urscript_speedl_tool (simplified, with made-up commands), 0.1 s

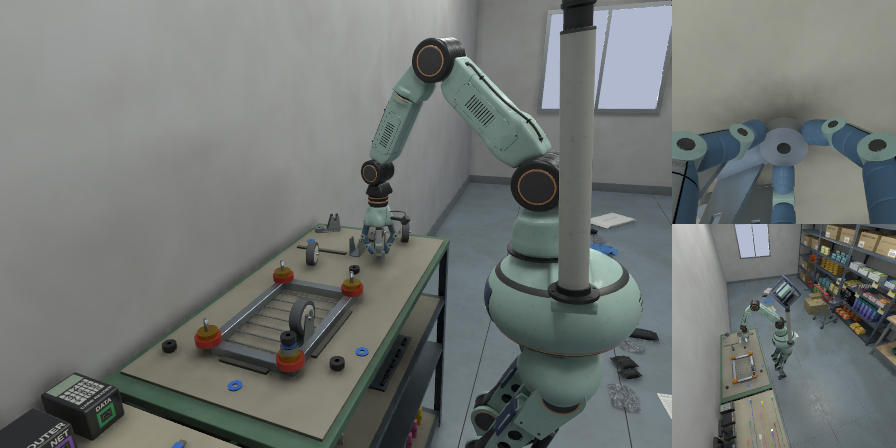R 107 556 1274, 0 100 0, -90 0 -43, 30, tips 0 -23 146, 20 12 146, -21 11 146. Base. Camera 607, -2 34 94, 100 4 0

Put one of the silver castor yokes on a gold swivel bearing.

speedl(in_tool([-0.004, 0.161, -0.158, -0.01, 0.01, 0.24]), a=5)
rq_move(228)
set_thumb([0.000, 0.024, -0.015])
set_index([-0.009, -0.023, -0.018])
set_middle([0.023, -0.008, -0.025])
set_base([0.000, 0.000, 0.00])
